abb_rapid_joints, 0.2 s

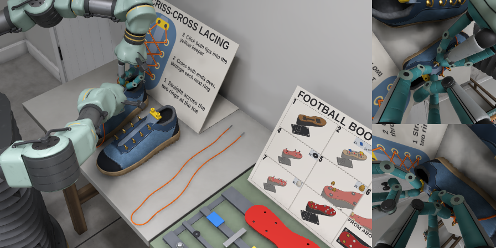R joints 107 33 -114 108 -95 21 41, 549 20 112, 32 75 -58, -72 -21 -66, 7, tips 0 24 114, 5 0 144, -6 0 144. L joints 108 -1 -115 37 -95 129 -152, 575 40 140, -28 -2 -96, -75 -62 23, 21, tips 0 -28 102, 12 -7 147, -12 -6 147. Torso joints 204. Base. Camera 423 -1027 1000, 22 68 -70, 95 -31 0
T_ROB_R: MoveAbsJ [107.5,33.4,-114.3,108.2,-95.3,20.7,41.4], vmax, fine, tool0;
T_ROB_R: g_MoveTo 7.2;
T_ROB_R: Set_thumb [0.0,24.3,113.5];
T_ROB_R: Set_index [4.5,0.4,144.3];
T_ROB_R: Set_middle [-5.9,0.3,144.0];
T_ROB_L: MoveAbsJ [108.4,-1.3,-115.0,36.9,-95.0,128.7,-152.5], vmax, fine, tool0;
T_ROB_L: g_MoveTo 20.8;
T_ROB_L: Set_thumb [0.0,-28.0,102.5];
T_ROB_L: Set_index [11.9,-6.8,146.6];
T_ROB_L: Set_middle [-11.9,-6.5,146.8];
Set_torso [204.0];
Set_base [0.0,0.0,0.0];

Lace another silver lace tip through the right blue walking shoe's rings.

T_ROB_R: MoveAbsJ [107.3,33.4,-114.5,108.5,-96.7,20.3,42.8], vmax, fine, tool0;
T_ROB_R: g_MoveTo 15.5;
T_ROB_R: Set_thumb [0.0,24.3,114.0];
T_ROB_R: Set_index [-11.5,-3.9,133.3];
T_ROB_R: Set_middle [9.9,-4.1,134.1];
T_ROB_L: MoveAbsJ [108.0,4.8,-108.7,45.0,-92.4,121.4,-146.2], vmax, fine, tool0;
T_ROB_L: g_MoveTo 20.6;
T_ROB_L: Set_thumb [0.0,-28.0,100.5];
T_ROB_L: Set_index [12.6,-6.7,146.5];
T_ROB_L: Set_middle [-12.5,-6.7,146.8];
Set_base [0.0,0.2,0.0];
